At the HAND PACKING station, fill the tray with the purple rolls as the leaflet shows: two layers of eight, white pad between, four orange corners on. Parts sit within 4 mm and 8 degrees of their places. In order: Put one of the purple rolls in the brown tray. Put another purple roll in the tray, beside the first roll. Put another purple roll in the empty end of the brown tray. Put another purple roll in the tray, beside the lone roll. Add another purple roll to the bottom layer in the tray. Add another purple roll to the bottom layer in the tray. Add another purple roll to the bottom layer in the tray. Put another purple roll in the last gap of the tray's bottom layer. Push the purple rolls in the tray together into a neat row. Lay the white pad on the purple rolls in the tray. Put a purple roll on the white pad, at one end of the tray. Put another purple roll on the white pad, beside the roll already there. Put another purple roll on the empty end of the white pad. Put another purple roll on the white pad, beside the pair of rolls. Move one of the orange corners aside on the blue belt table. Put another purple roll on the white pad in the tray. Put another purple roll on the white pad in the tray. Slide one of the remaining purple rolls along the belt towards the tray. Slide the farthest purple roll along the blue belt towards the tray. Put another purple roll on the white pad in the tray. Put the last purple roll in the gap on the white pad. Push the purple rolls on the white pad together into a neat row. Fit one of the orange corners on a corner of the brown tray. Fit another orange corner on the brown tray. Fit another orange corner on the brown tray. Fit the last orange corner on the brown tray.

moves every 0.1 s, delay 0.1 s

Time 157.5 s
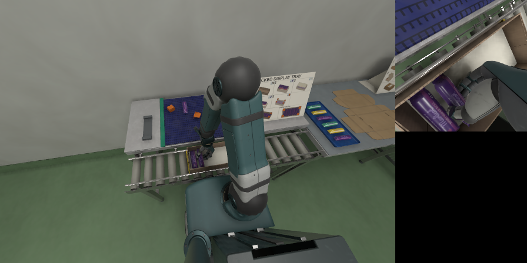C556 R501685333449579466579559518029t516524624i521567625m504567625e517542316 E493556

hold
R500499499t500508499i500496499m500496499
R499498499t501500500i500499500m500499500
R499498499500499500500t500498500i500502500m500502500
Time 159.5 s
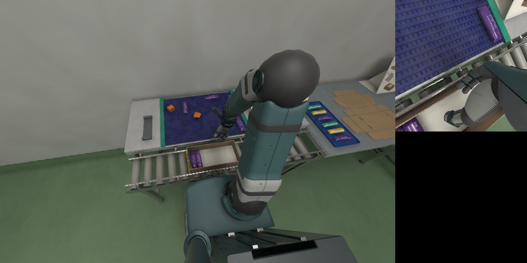C556 R527665356449580468568560541050t515514625i521580625m504579626e534534305 E493556

R548500541509484498500
R548500541509482496500
R548500542509481495500
R548501542508480494500
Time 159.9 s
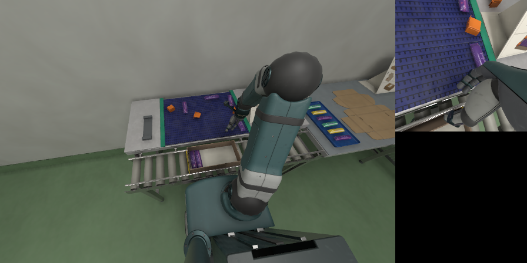C556 R548665374460586467557551564050t515514625i521580625m504579626e543538312 E493556

R548501541508479493500
R546500539507479492500
R542501536506480492500
R529508525505486494500
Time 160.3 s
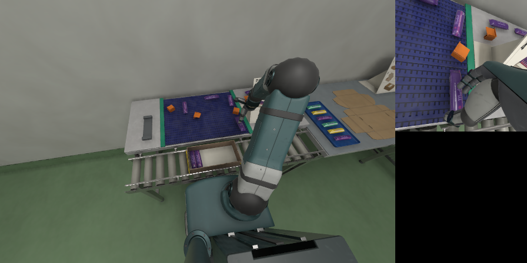C556 R569665391480592466538539584050t515514625i521580625m504579626e550545320 E493556

R516513513503493496500
R506510505502497498500
R502504501
hold
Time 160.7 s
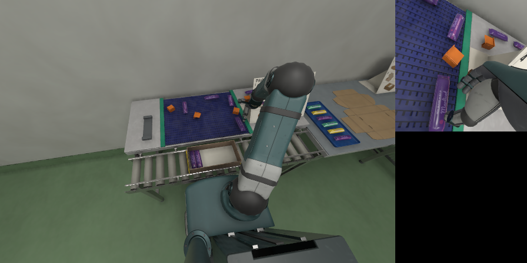C556 R575668396488594468531534589050t515514625i521580625m504579626e554549325 E493556

hold
R501510500
R500520500
R493520500500498500500
